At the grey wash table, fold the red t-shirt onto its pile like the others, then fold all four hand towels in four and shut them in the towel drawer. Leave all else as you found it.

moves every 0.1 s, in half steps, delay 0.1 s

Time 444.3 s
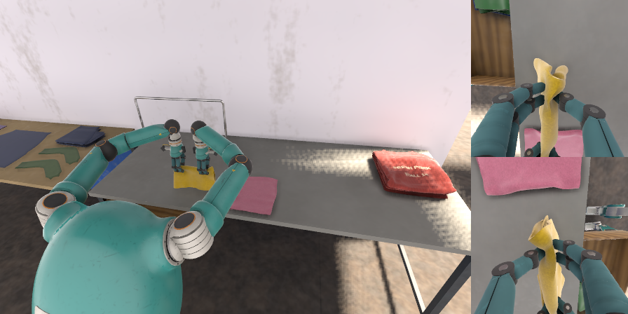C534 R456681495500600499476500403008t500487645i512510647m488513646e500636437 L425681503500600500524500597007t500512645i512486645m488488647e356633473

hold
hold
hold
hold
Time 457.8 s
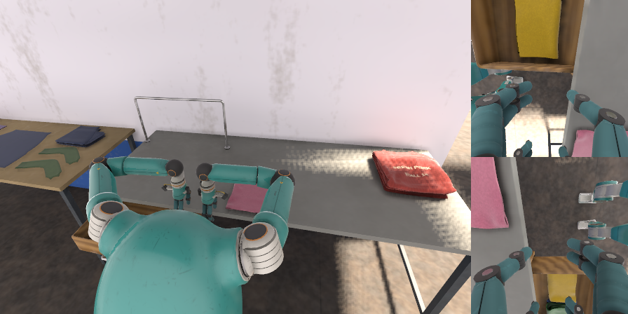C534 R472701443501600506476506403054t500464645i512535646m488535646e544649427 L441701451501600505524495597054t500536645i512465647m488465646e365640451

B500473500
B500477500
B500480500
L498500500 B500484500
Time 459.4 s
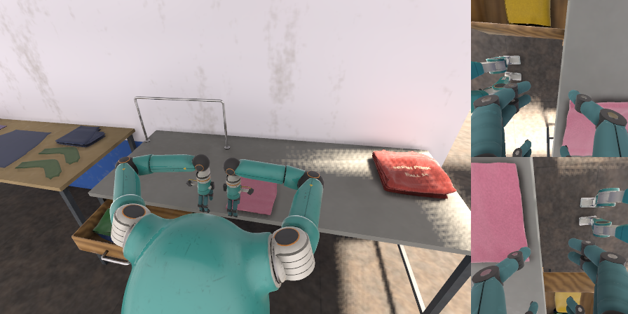C534 R498697451501600504476504403060t500461645i512538646m488538646e566646421 L467697459501600503524497597060t500539645i512462646m488462646e391641453

R557492557498500500500t500497500i500503500m500503500 L557492559t500503500i500497500m500497500
R555496559498500500500t500498500i500502500m500502500 L555496559500500500500t500502500i500498500
R555498559498500500500t500498500i500502500m500502500 L553500558500500500500t500502500i500498500
R555502559 L553504558
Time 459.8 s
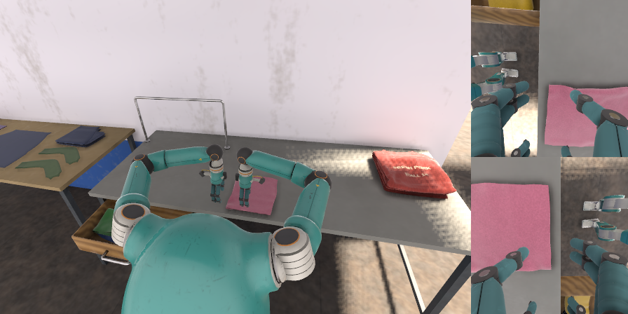C534 R510696464500600501476501403065t500458645i512541646m488541646e570645419 L479696472500600501524499597065t500542645i512460646m488459646e405642456

R555506559500500498500i500502500m500502500 L553506560500500498500i500498500m500498500
R553510562t500499500 L553510562t500501500
R551512560500500500500t500499500 L551514560500500500500t500502500
R546514555t500499500 L544516555i500499500
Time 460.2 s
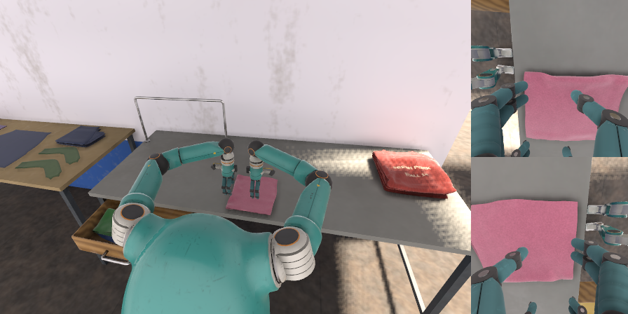C534 R521697476500600500476500403068t500457645i512542646m488542646e568645420 L490697484500600500524500597067t500543645i512458646m488458646e421643457

R539516548t500499500 L539514548500500500500t500501500
R526512534 L527512536
R516506520 L516508522
R508502509500500500500 L508502509
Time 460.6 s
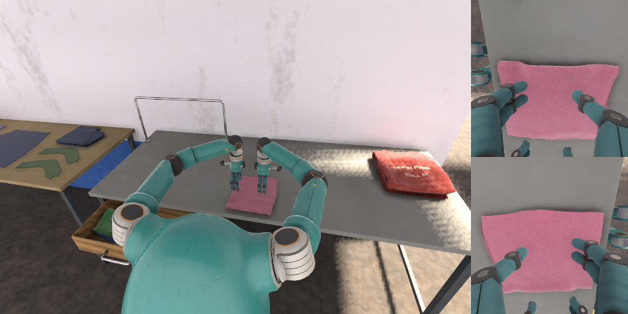C534 R528700485500600500476500403069t500456645i512542646m488542646e566646421 L497700493500600499524501597069t500544645i512458646m488458646e432643456

L502500502
hold
hold
R498506502 L498506500
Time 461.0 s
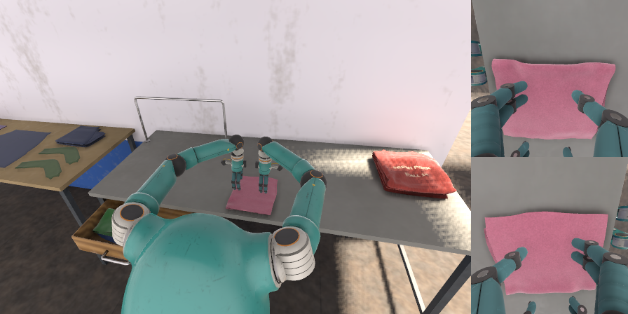C534 R529700486500600500476500403069t500456645i512542646m488542646e565646421 L498700494500600500524500597069t500544645i512458646m488458646e432643456

R496512503 L498512500
R492520503 L498520502500498500500
R492526503 L498526502
R494530503e494508501 L498530500
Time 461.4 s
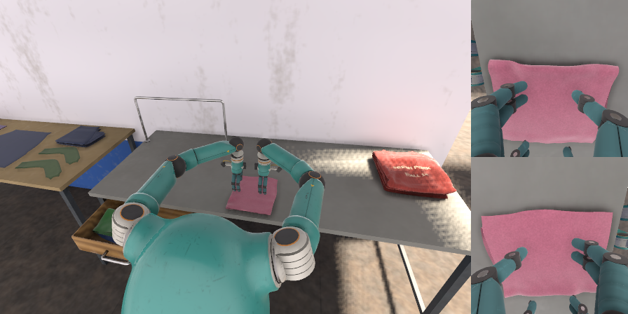C534 R527705487500600500476500403069t500456645i512542646m488542646e564648422 L497705494500600500523500597069t500544645i512458646m488458646e432645456

R498532500500498500500 L498532500
R498530500 L498532500
R500530500 L500528500
R500522500 L500522500
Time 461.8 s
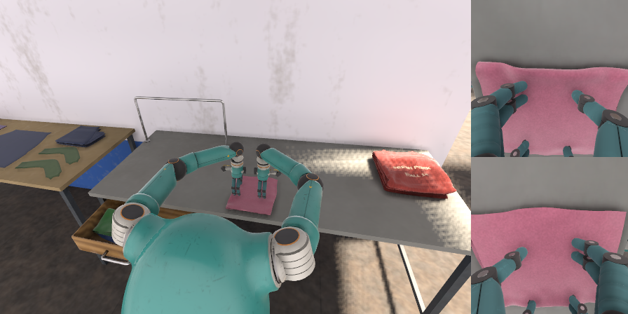C534 R527711487500600500477500403069t500456645i512542646m488542646e563650422 L497711494500600500524500597069t500544645i512458646m488458646e432649455

R500514500 L500514500
R500506500 L500506500
L500502500
hold
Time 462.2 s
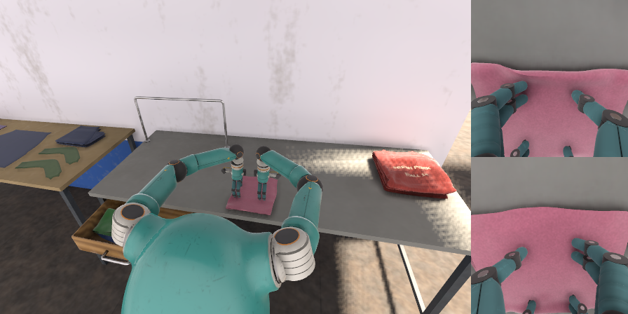C534 R527713487500600500477500403069t500456645i512542646m488542646e563651422 L497713494500600500524500597069t500544645i512458646m488458646e433650455

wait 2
R500504500 L500502500
R500506500 L500506500
R500506500 L500508500
R500506500 L500506500
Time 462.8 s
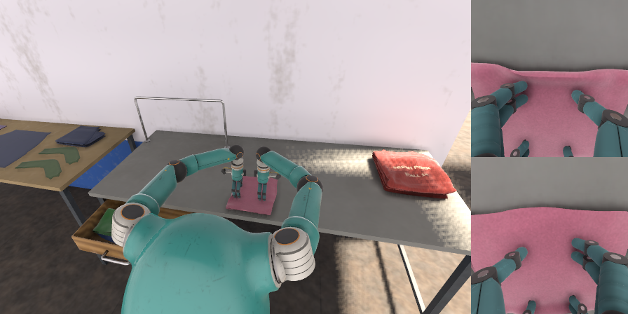C534 R527714487500600500477500403069t500456645i512542646m488542646e563652422 L497714494500600500524500597069t500544645i512457646m488458646e433650455

R500506500 L500506500
L500506500
R500504500 L500506500
R500506500i500501500m500501500 L500508500m500499501
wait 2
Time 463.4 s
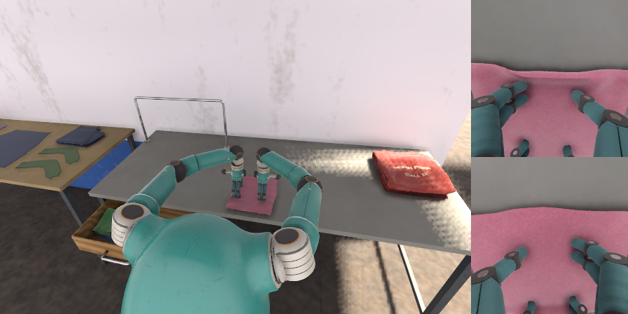C534 R527715487500600500477500403069t500456645i512542646m488543646e563652422 L497714494500600500523500597069t500544645i512457646m488457647e433650455

Rt500504500i500496500m500496500 Lt500496500i500504500m500504500
Rt500505500i500495500m500495500 Lt500495500i500505500m500505500
Rt500505500 L500506500t500495500
R500506502t500505500i500495500m500495500 Lt500495500i500505500m500505500
Rt500505500i500495500m500495500 Lt500495500i500505500m500505500
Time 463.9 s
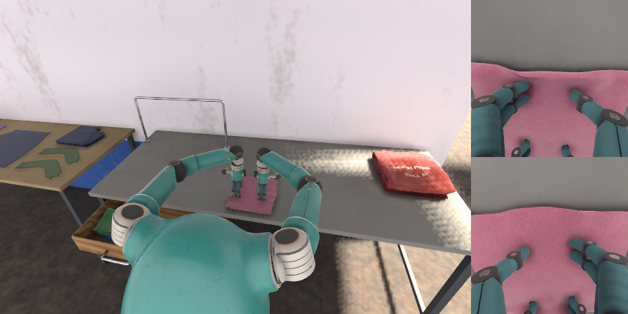C534 R527715487500600500477500403061t500461645i512539646m488539646e562652422 L497714494500600500524500597061t500539645i512461646m488461646e433651455

Rt500505500 Lt500495500i500505500m500505500
Rt500505500i500495500m500495500 Lt500495500i500505500m500505500
Rt500505500 L500508500t500495500i500505500m500505500
Rt500505500i500495500m500495500 Lt500495500i500505500m500505500
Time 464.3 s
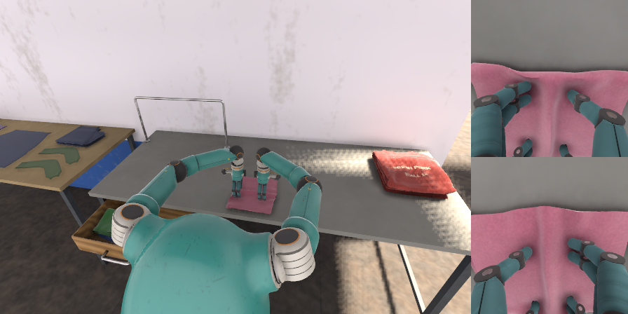C534 R527715487500600500477500403052t500466645i512535646m488535646e562652422 L497714494500600500524500597052t500535645i512465646m488465646e433651455

Rt500505500 Lt500495500m500505500
Rt500505500i500496501m500496501 Lt500495500i500505500m500505500
Rt500505500i500496501m500496501 Lt500495500m500505500
R500508500t500505500i500496500m500496500 Lt500495500i500504500
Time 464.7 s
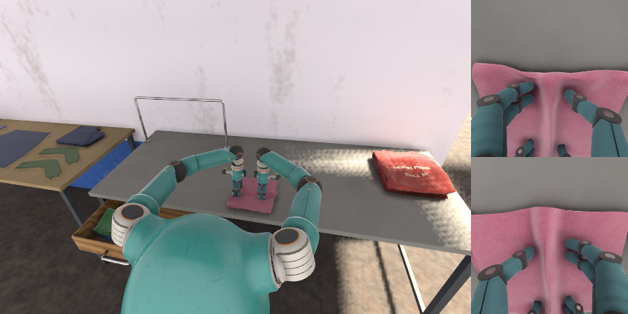C534 R527715487500600500477500403045t500470646i512532647m488532647e562652422 L497714494500600500524500597045t500531645i512468646m488469646e433651455

Rt500505500i500495500m500495500 Lt500495500i500504500m500504500
R502506502t500505500i500495500m500495500 Lt500495500i500504500m500504500
Rt500505500i500495500m500495500 Lt500495500i500504500m500504500
Rt500505500i500495500m500495500 Lt500495500i500504500m500504500
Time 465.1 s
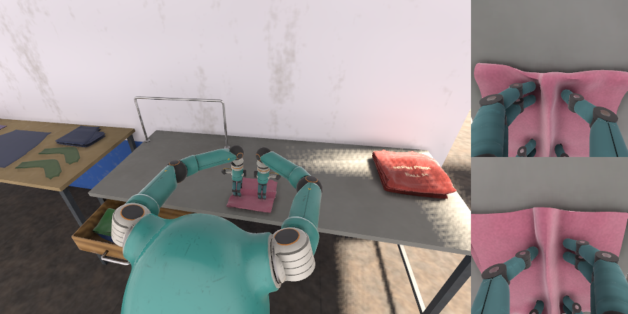C534 R527715487500600500477500403036t500475646i512528646m488528646e562652422 L497714494500600500524500597037t500526645i512472646m488472646e433651455

Rt500505500i500495500m500495500 Lt500495500i500504500m500504500
Rt500505500m500495500 L498506502t500495500i500504500m500504500
Rt500505500i500495500m500495500 Lt500495500i500504501m500504501
Rt500506500m500495500 L498508500t500495500i500504501m500504501
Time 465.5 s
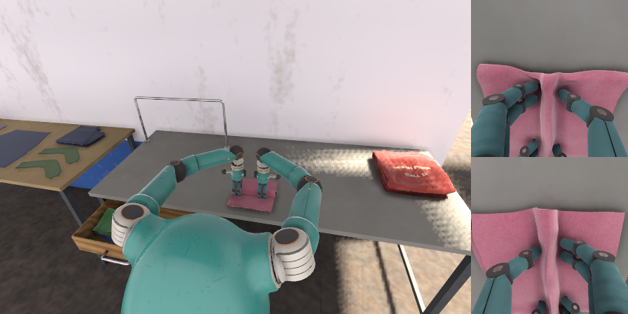C534 R527715487500600500477500403026t500480646i512523646m488523646e563652422 L497714494500600500524500597028t500521646i512475647m488475647e433650455

Rt500506500i500495500m500495500 Lt500495500i500504500m500505500
Rt500506500i500495500m500495500 Lt500494500i500505500m500506500
Rt500506500m500495500 Lt500494500i500506500m500506500
Rt500506500i500495500m500495500 Lt500494500m500505500
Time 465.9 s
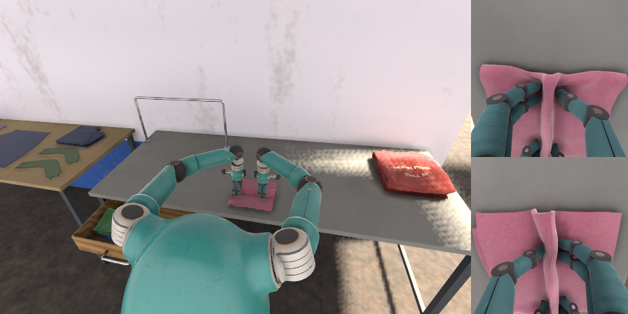C534 R527715487500600500477500403017t500485646i512520647m488520647e563652422 L497714494500600500524500597020t500516646i512479647m488480647e433650455

Rt500506500i500495500m500495500 Lt500494499i500505500m500505500
Rt500506499i500495500m500494500 Lt500493499i500505500m500506500
R500506500t500501499i500494500m500494499 Lt500493499i500505500
Rm500493499 L498508500t500499500i500506500m500506500
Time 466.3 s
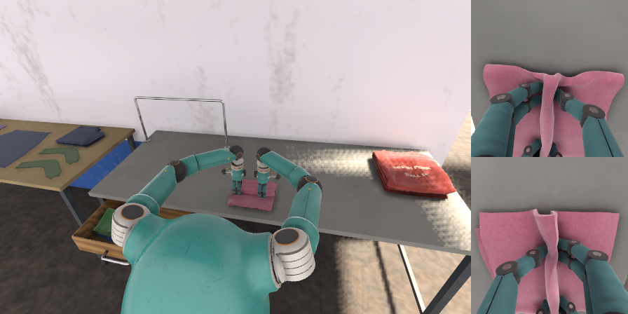C534 R527714487500600500477500403012t500488646i512517647m488517647e563652422 L497714494500600500524500597012t500512647i512483647m488483647e433650455

Ri500493499m500493499 Lt500499499m500506499
Ri500493499m500493499 L498508502i500507499m500507499
Ri500493499m500493499 Li500507499m500507499
Rm500497499 Lt500498499i500507499
Rt500507498i500495498m500494498 Lt500497499i500502499m500502499
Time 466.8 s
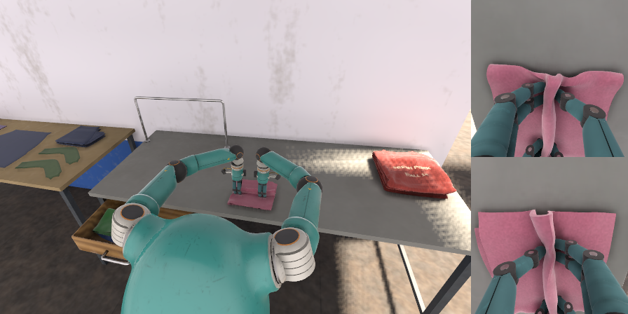C534 R527714487500600500477500403009t500487646i512513647m488514647e563652422 L497714494500600500524500597010t500514646i512487647m488487647e433650455

Rt500512495i500492496m500491496 Lt500491497i500505498m500506498
Rt500516493i500489495m500487495 Lt500486494i500509496m500509496
Lt500484493i500511495m500512495
Li500511496
R502508500
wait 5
L498510500
hold
L498508502
hold
hold
R502502500 L498502500
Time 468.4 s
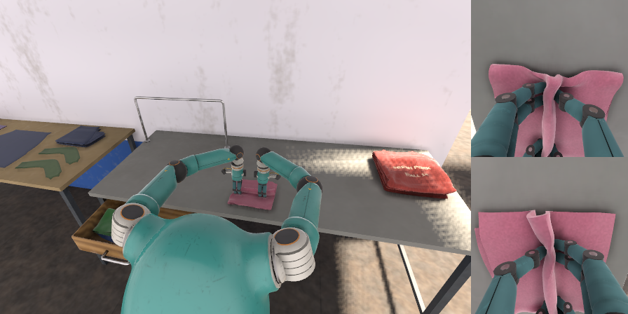C534 R527715487500600500477500403008t500488646i512512646m488513647e563652422 L497714494500600500524500597006t500512645i512488646m488488646e433650455

R502494500 L498496500
R502482500500502498500 L498484502
R502468500 L498470502
R500456500 L498458500
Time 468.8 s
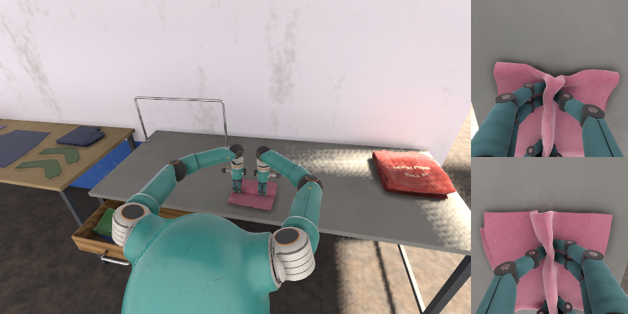C534 R527711487500600500476500403007t500488646i512511646m488512647e563650422 L497710494500600500524500597006t500511645i512489646m488488646e432648455

R500450498 L498452500
R500450498 L498452500
R500452498500502500500 L498454498
R498454498 L498454498
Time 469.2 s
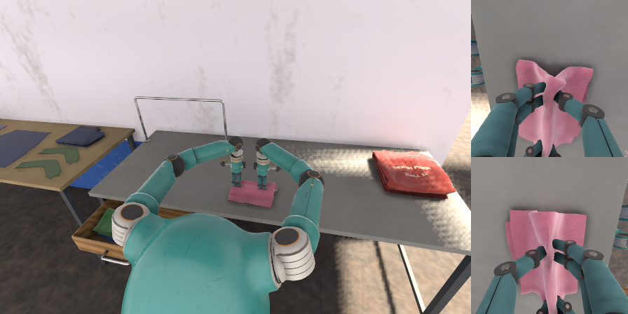C534 R527699486500600500476500403007t500488646i512511646m488512647e564645422 L497700494500600500524500597006t500511645i512489646m488488646e431643456

R497456496 L495454497
R492456491 L490458492
R487458486 L485458486
R482460479 L480460481
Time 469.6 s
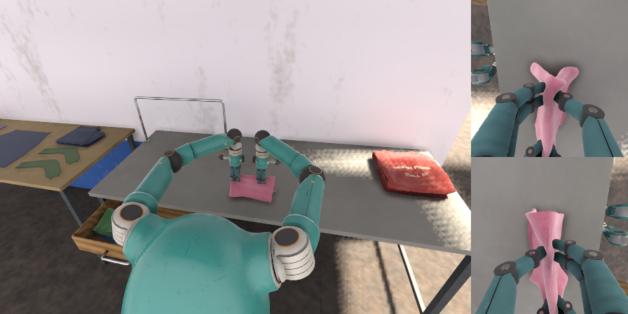C534 R525690485500600500476500403007t500488646i512511646m488512647e564640422 L495690492500600500524500597005t500511645i512489646m488488646e428638456

R475462476 L477462476
R475468476e502478500 L477468476
R480474479 L478474479
R487484484 L485484484
